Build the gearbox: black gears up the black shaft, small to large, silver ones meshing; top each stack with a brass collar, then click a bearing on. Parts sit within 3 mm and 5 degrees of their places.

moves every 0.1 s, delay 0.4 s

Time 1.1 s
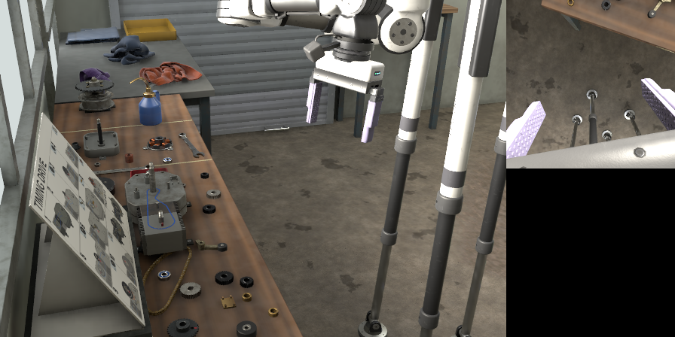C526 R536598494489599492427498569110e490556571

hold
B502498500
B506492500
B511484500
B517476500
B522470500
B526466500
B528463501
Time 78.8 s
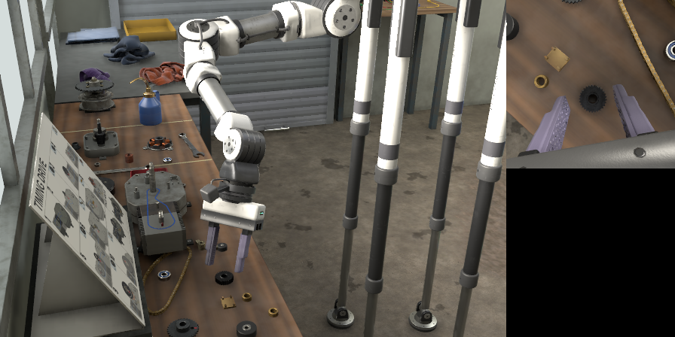C526 R485666483484591461407500538050e466583587

hold
R500500500500500500460
R500500500500500500460
R500500500500500500460
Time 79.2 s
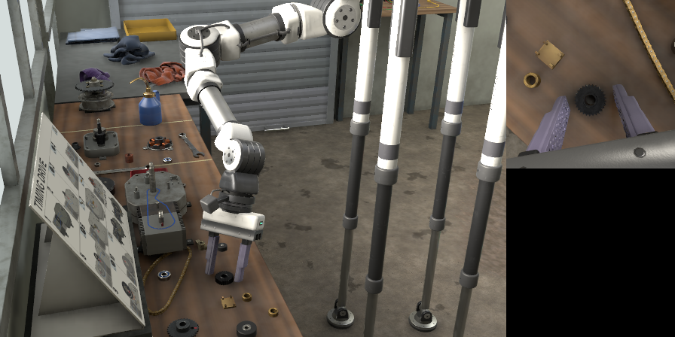C526 R485670483484591461407500538050e467584587

hold
hold
R500500500500500500460
hold
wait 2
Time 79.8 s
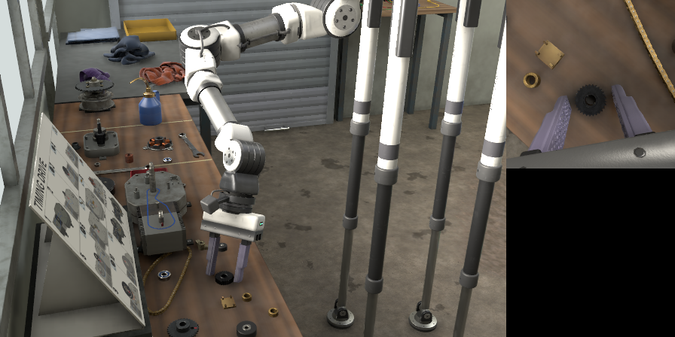C526 R485670483484591461407500538034e467584587

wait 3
R502487506
R503474514
R501469528500502500500
R498471541500504500500
R494477550500507500500e486481544
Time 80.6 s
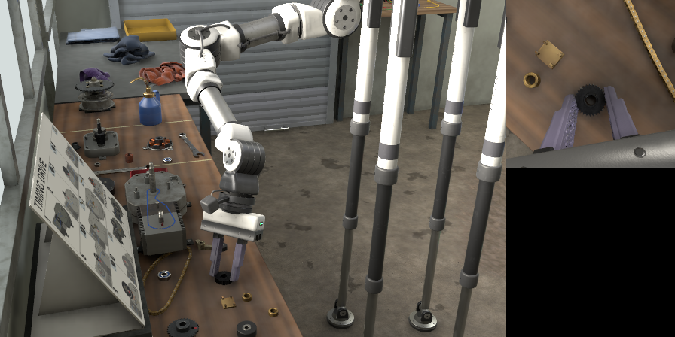C526 R485668484484591461407500538032e466583588

R491484554500510500500e489484545
R489488555500513500500e492486545
R487489555501516500500
R486489555501517500500
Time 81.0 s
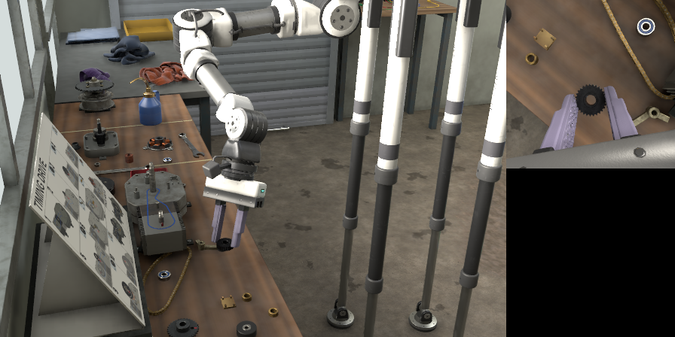C526 R484656500482590462410500543032e460575602

R484490555500518500500
R482490555500518500500
R480490555500518500500e506488549
R478491554501518500500
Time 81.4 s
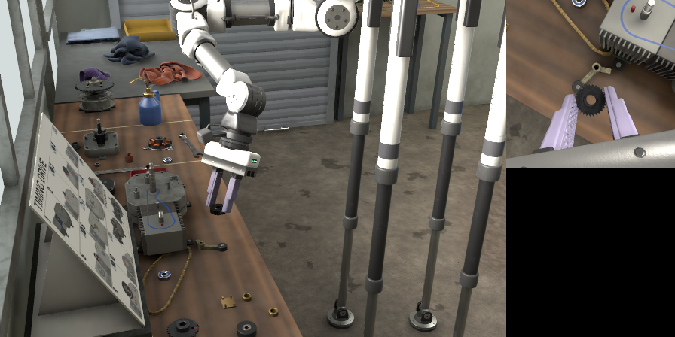C526 R479651524474591467421500562032e458570622

R477492553501518500500
R475493552500518500500
R473493551500518500500e518490546
R472493550500518500500e520488542
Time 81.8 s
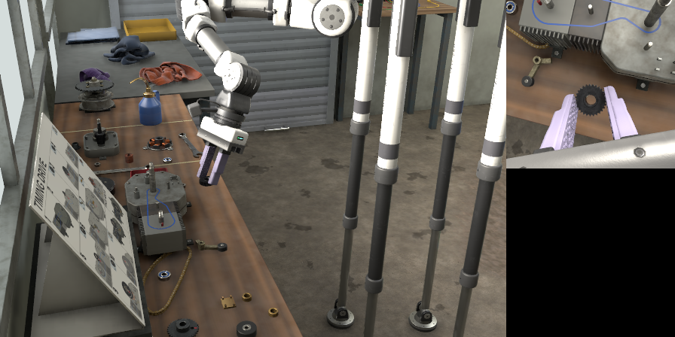C526 R470646547466590474440500580032e460566643

R470493549500518500500e521488538
R468494548501517500500
R466495547501517500500
R465496546500518500500
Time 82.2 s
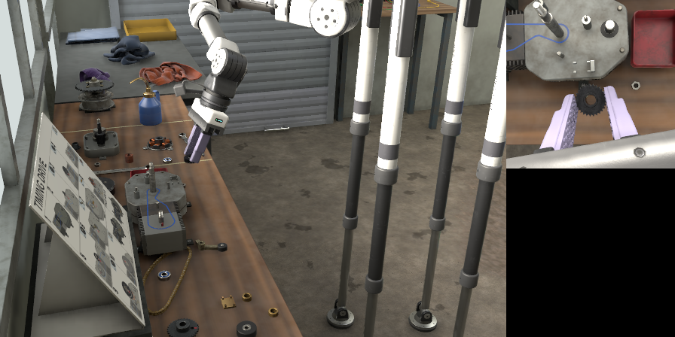C526 R459643569460590484464500593032e468562664

R464497545500518500500
R462497543500517500500
R461497541500517500500
R460498540500518501500
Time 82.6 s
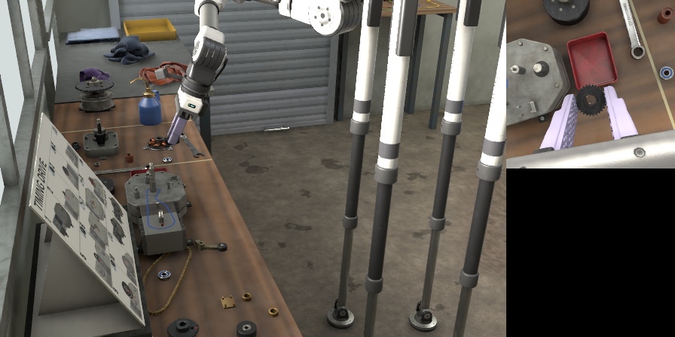C526 R444641589458591495490500599032e477559678

R459498539500518501500e504498503
R457499537500517500500
R456499535500516500500
R456500534501513500500
